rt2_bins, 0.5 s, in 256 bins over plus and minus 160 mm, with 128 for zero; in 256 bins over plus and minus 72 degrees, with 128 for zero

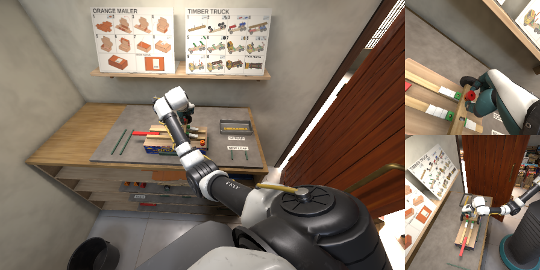R 614 -283 187, 0 1 -100, 77 -64 -1, 15, tips 14 26 124, 15 67 125, 7 45 64, -10 41 57, -22 42 52. Base. Head -33 46. Camera 61 -46 689, 59 -37 -72, -54 -84 0

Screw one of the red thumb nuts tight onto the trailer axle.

0 128 129 128 127 128 234 216 128 128 128 128 129 128 128 127 132 128 128 131 128 128 130 128 128 128 128 128
